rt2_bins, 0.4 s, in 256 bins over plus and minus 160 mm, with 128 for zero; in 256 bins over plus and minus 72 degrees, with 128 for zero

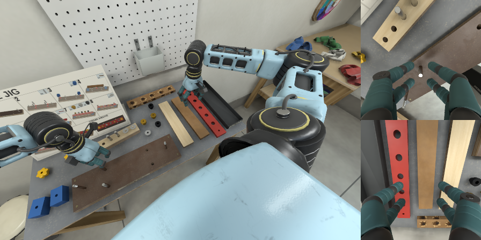R 412 -373 121, 0 0 -100, 16 99 0, 63, tips 19 -40 131, 19 40 131, -19 40 131, -19 -39 131. L 420 89 97, -1 1 -100, -77 -64 0, 24, tips 19 20 131, 19 -20 131, -19 -20 131, -19 20 131. Base. Camera 108 -48 577, 43 -37 -82, -64 -76 0

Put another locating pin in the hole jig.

0 128 128 128 128 128 128 111 128 128 128 128 128 128 128 128 128 128 128 128 176 105 121 128 128 128 199 128 128 128 128 128 128 128 128 128 128 128 128 128 128 128
